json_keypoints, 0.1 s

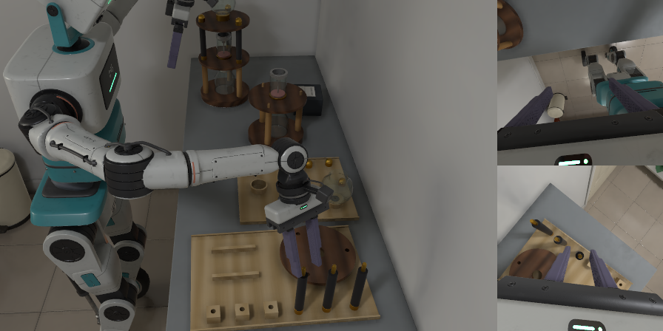R 607 -467 185, 17 -29 -94, -86 -51 0, 44. L 285 249 345, -26 0 -97, 0 -100 0, 128. Base. Camera 444 -1108 984, 4 78 -63, 100 -5 0
{"right": {"points": [586.2, -432.7, 298.4, 634.0, -451.3, 185.4, 579.1, -483.7, 185.4]}, "left": {"points": [316.0, 249.7, 460.5, 284.9, 175.4, 344.8, 284.4, 323.4, 344.5]}, "base": [0.0, 0.0, 0.000]}

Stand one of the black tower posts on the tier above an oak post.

{"right": {"points": [585.0, -433.7, 259.4, 632.9, -452.3, 146.4, 578.1, -484.6, 146.4]}}
